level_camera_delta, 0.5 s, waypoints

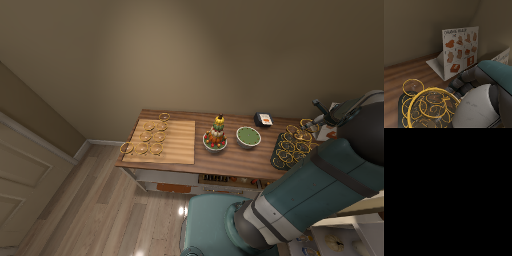R 616 498 431, -10 95 30, 95 0 30, 75, tips 15 -5 125, 21 86 125, 4 84 126. Base. Camera 858, 0 77 64, 100 0 0

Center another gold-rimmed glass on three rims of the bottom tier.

R536600473500508500485t501517502i499489500m500494499 B500500500
